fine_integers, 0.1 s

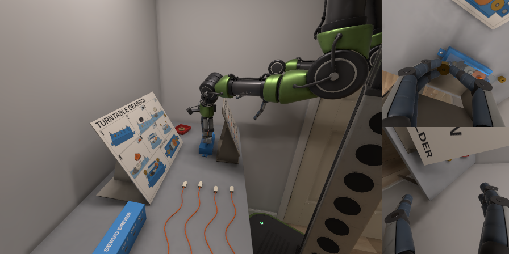R 356 -146 172, 68 19 -71, 68 18 71, 126, tips 0 -75 146, 12 74 147, -12 74 147. L 396 175 108, 0 -1 -100, 79 -61 0, 14, tips 0 15 144, 12 -16 146, -12 -17 146. Base. Camera -22 749 443, 61 -69 -39, -75 -66 1
35630,-14613,17195,15472,20155,8370,12610,0,-7490,14557,1152,7365,14673,-1152,7365,14673,39629,17451,10798,28142,13856,-118,1412,0,1511,14412,1152,-1572,14555,-1151,-1651,14577,0,0,0

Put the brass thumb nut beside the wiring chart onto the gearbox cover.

35669,-14584,17186,15473,20156,8371,12610,0,-7483,14560,1151,7360,14675,-1152,7360,14675,40090,16006,10365,27209,15686,3,0,0,605,14091,1151,-805,14275,-1152,-772,14279,3,-15,0
